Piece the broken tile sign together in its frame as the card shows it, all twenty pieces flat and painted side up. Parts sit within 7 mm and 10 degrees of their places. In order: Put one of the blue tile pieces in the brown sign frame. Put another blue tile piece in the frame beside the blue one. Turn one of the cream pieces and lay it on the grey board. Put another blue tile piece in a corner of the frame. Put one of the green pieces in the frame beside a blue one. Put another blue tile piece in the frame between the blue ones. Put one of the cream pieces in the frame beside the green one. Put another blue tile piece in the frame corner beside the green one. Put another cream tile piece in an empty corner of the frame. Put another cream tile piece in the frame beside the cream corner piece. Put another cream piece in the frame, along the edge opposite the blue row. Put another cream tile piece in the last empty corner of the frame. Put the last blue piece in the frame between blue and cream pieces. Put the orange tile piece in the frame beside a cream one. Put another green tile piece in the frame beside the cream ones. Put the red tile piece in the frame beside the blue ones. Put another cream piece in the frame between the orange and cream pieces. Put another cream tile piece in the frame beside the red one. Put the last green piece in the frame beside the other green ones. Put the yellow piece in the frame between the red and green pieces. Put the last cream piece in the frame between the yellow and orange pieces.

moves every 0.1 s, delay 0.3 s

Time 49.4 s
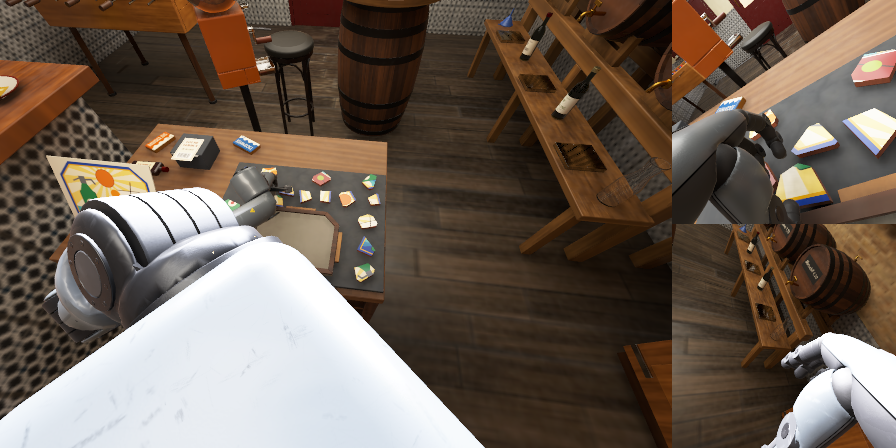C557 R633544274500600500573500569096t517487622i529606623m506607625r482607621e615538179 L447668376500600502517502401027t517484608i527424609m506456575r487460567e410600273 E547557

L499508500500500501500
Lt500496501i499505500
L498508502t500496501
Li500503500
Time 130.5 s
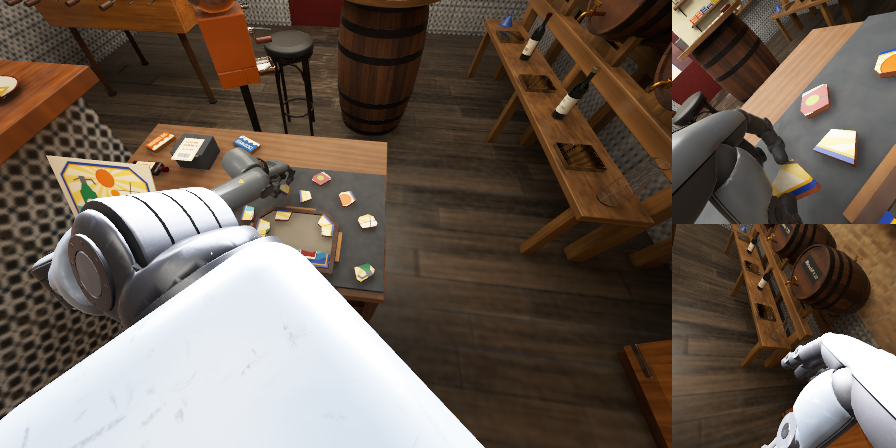C557 R633544274500600500573500569096t517487622i529606623m506607625r482607621e615538178 L455664382501600502455502411017t517478608i526431609m506456566r487459558e405590284 E547557

L496500488499528500500e501490512
L496499488499529500500
L496498487500531500500
L496498486500532499500
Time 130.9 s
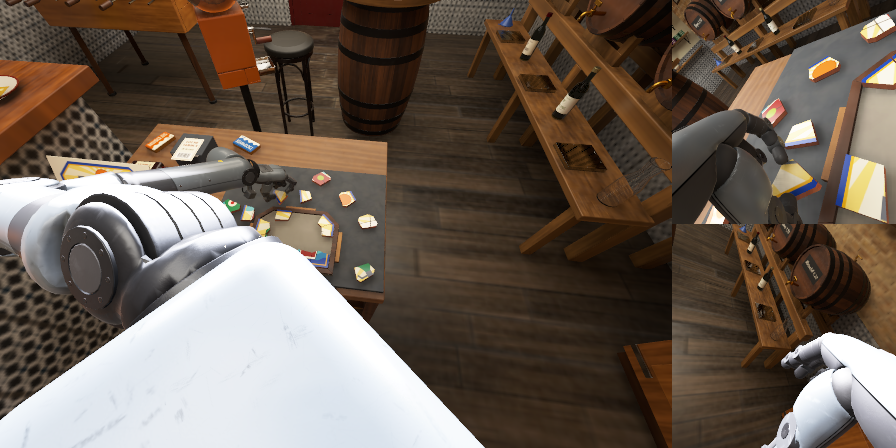C557 R633544274500600500573500569096t517487622i529606623m506607625r482607621e615538178 L453664376501600501421502439018t517478608i526431609m506456563r487458557e398570294 E547557

L496499486499532500500
L496500486499531500500
L495500487499531500500e506500513
L495500487499531501500
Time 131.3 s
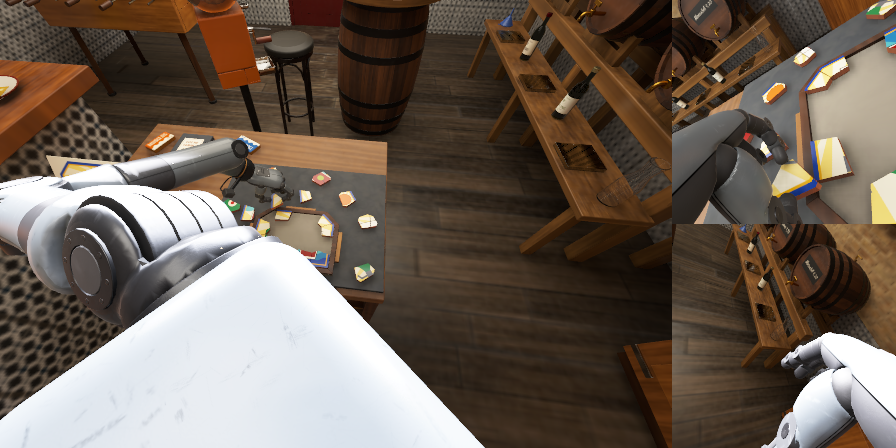C557 R633544274500600500573500569096t517487622i529606623m506607625r482607621e615538178 L452663370502600501402502479018t517478608i526431609m506455563r486457556e400574295 E547557

L495500486500531501500
L496502487500529500500
L496504488499527501500
L497504491499521501500
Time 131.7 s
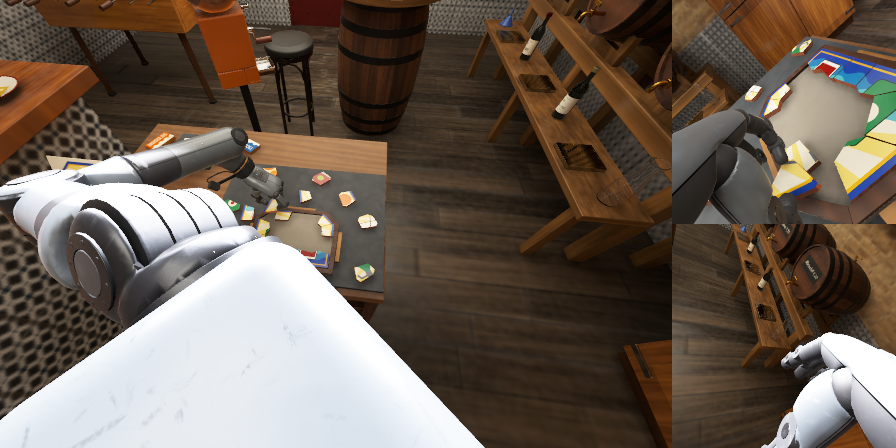C557 R633544274500600500573500569096t517487622i529606623m506607625r482607621e615538178 L450663364502600500403502525018t517478608i526431609m506455563r486457556e402575300 E547557

L498504494499514500500
L498503497500507500500
hold
L500500499
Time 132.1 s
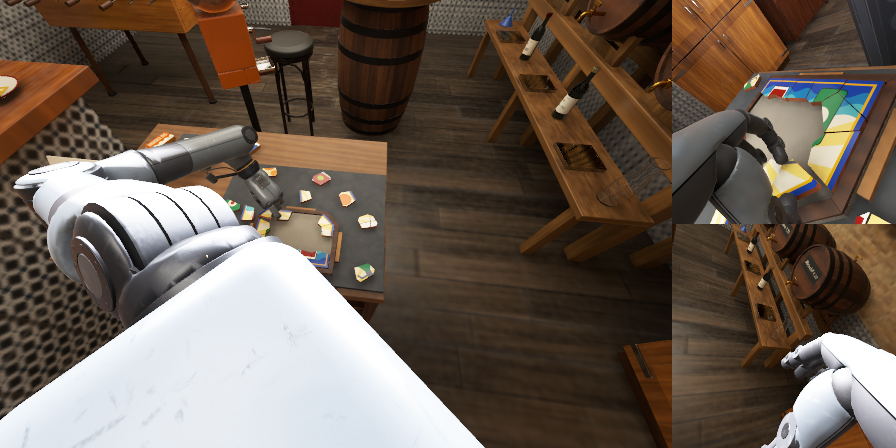C557 R633544274500600500573500569096t517487622i529606623m506607625r482607621e615538178 L449665359502600499420502560018t517478608i526431609m506455563r486457556e405575305 E547557

hold
hold
L500501501500502500500
L499502502500504500500
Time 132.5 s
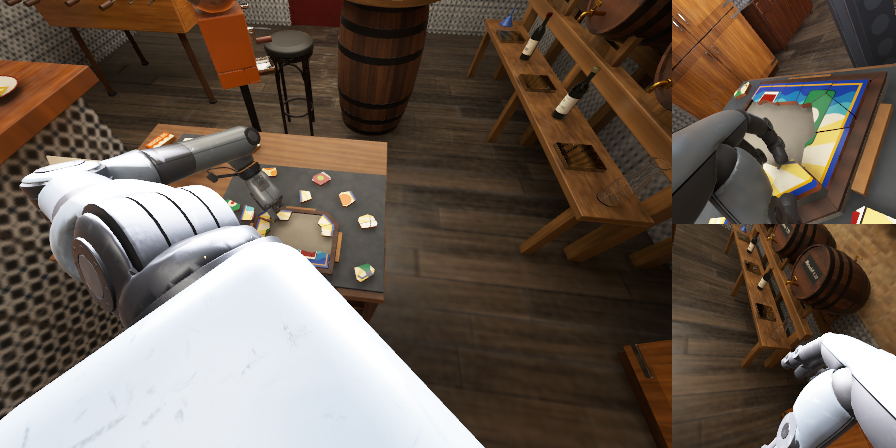C557 R633544274500600500573500569096t517487622i529606623m506607625r482607621e615538178 L449666358502600499424502565018t517478608i526431609m506455563r486457556e405576306 E547557

L499503501
L500504501
L500504500
L500503499
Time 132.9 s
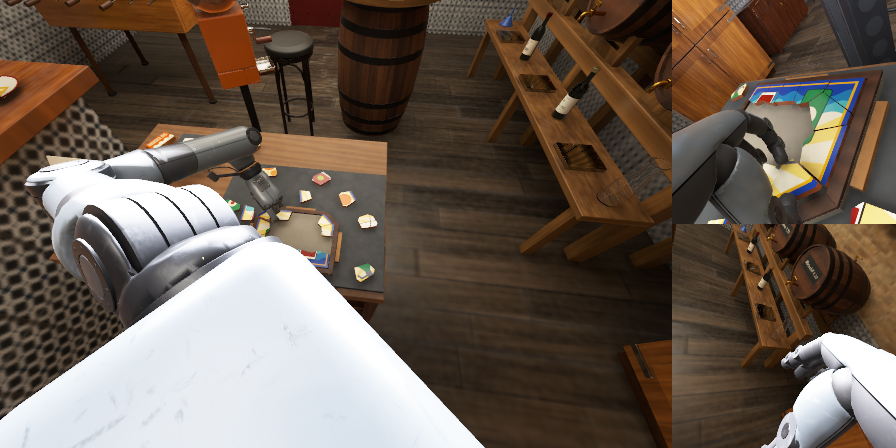C557 R633544274500600500573500569096t517487622i529606623m506607625r482607621e615538178 L448666358502600499426502568018t517478608i526431609m506455563r486457556e406576307 E547557

L500503499
L500504500
L500504500
L500503500t501494498
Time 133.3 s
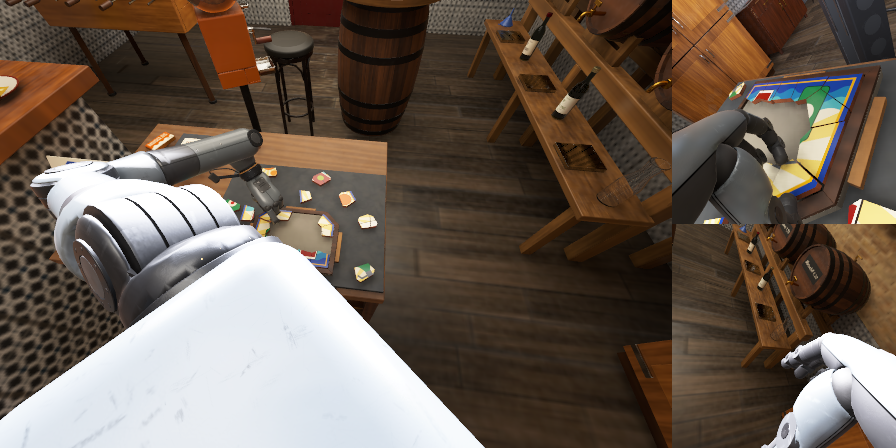C557 R633544274500600500573500569096t517487622i529606623m506607625r482607621e615538178 L448668358502600499426502568018t517478608i526431609m506455563r486457556e407577307 E547557

Lt500497499i500503499
Lt500501500i500499500
hold
Lt500502500i500498500
